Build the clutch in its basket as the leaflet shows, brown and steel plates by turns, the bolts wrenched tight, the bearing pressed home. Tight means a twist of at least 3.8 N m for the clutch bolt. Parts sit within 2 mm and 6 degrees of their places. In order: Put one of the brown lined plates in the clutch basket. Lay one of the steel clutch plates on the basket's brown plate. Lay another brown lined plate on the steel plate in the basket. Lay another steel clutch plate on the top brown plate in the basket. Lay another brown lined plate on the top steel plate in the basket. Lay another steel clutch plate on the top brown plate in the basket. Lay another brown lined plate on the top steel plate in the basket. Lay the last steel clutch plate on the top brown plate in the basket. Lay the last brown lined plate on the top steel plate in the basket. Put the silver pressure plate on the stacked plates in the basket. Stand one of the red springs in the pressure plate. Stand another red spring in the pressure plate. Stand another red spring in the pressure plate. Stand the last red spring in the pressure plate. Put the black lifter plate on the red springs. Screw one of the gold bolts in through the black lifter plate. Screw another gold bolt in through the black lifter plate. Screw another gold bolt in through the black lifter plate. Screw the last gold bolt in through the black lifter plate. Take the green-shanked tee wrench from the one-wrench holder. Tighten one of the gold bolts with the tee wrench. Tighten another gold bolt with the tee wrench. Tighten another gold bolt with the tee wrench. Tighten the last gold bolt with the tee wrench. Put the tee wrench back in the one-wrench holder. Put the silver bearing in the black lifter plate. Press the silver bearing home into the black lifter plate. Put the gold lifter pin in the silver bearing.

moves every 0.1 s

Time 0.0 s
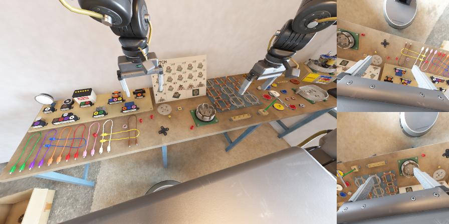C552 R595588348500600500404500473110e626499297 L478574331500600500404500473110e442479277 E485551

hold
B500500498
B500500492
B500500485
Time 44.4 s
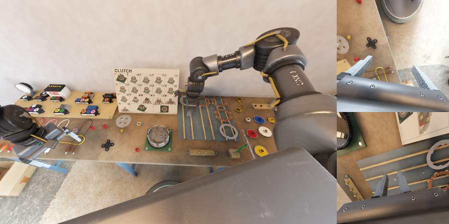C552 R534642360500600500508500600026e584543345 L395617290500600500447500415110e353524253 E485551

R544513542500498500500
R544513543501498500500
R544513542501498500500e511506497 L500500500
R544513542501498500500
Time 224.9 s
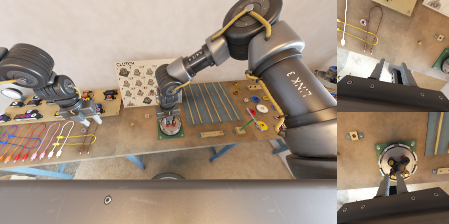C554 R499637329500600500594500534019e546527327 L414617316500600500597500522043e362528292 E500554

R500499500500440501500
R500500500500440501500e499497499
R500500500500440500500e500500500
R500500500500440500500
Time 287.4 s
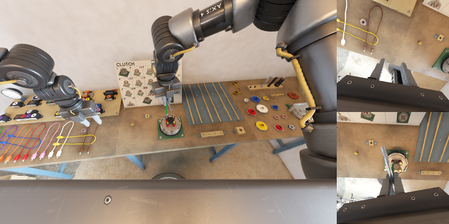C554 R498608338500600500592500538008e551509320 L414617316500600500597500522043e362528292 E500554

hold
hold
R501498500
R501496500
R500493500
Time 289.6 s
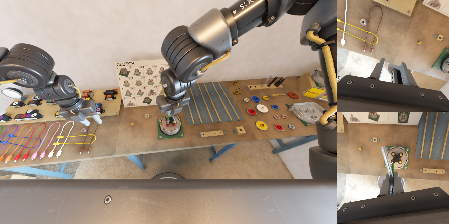C554 R502605322492598518592500538008e558502317 L414617316500600500597500522043e362528292 E500554

hold
R500500500
R500502500501500500500
R500504500e496500499
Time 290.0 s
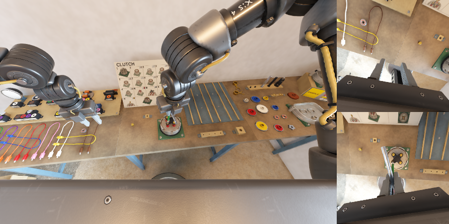C554 R502606322492598519592500538008e557503317 L414617316500600500597500522043e362528292 E500554

R501505500
R500504501
R499503503
R497502507
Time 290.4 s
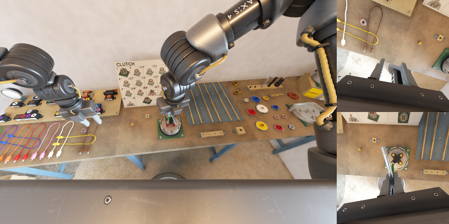C554 R501607323492598519592500538008e556503318 L414617316500600500597500522043e362528292 E500554

R496501511495500498500
R494499513491500497500
R495501512491500496500
R497502508493500497500
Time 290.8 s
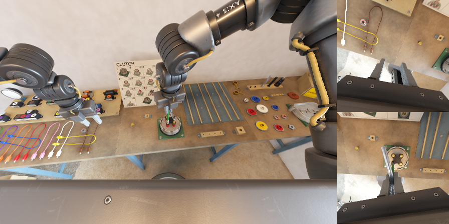C554 R500608327497600507592500538008e555506319 L413617316500600500597500522043e362528292 E500554

R498501504496500499500
hold
R500501499
hold
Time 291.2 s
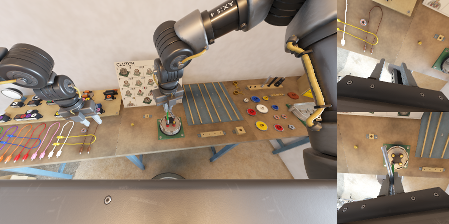C554 R499608328499600504592500538008e554507320 L413617316500600500597500522043e362528292 E500554

R500502500500501500540
R500502500500503500540
R500502500500507500540
R500501500499515500540
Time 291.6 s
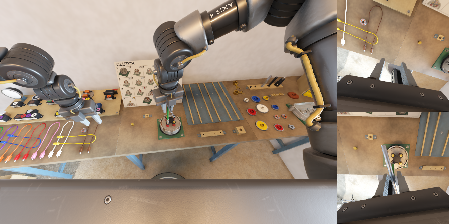C554 R499608328499600503594500534031e554507320 L414617316500600500597500522043e362528292 E500554

R499499501498525500540
R499498501498536500535e501504502
R500499501498542500500
R500499501499545500500
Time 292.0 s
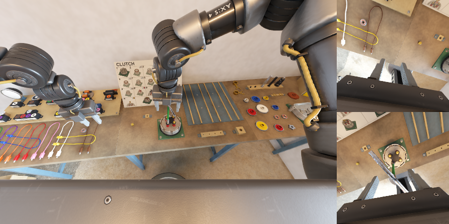C554 R499608329500600501599500485080e554509321 L414617316500600500597500522043e362528292 E500554

R500500500499546500500
R501500500500540500500
R500500500500534500500e501503502
R500500499500532500500
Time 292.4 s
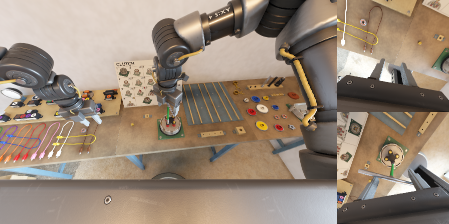C554 R499608329500600500573500432080e555513323 L413617316500600500597500522043e362528292 E500554

R500500499500532500500
R500500500500531500500
R500500501500531500500
R501500500500531500500
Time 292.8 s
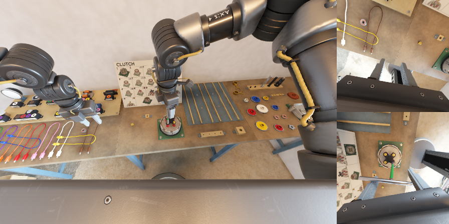C554 R499608329500600500534500406080e556515324 L414617316500600500597500522043e362528292 E500554

R500500500500529500500
R501500500500519500500
hold
R501500500
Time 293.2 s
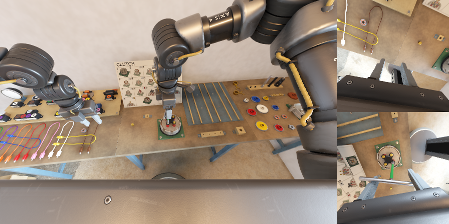C554 R499608329500600501514501401080e557517325 L414617316500600500597500522043e362528292 E500554

hold
R500500500499510500500
R500500500499519500500e499500500
R500500500500528499500
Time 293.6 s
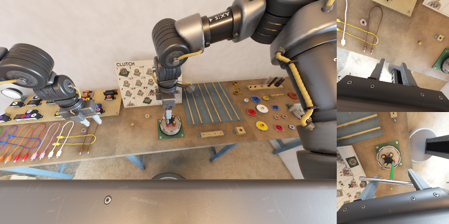C554 R499608329500600500508500400080e557517324 L414617316500600500597500522043e362528292 E500554

R501500500500533499500
R501500500499535500500
R501500501499528500500
R501500501499521500500
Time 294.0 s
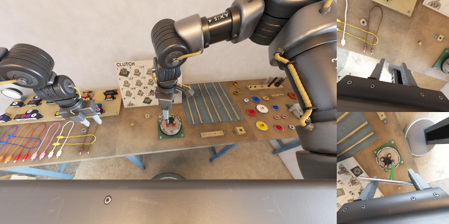C554 R499608328500600501485501401080e556518325 L414617316500600500597500522043e362528292 E500554

hold
hold
R501500500499495500500
R501500500499471500470
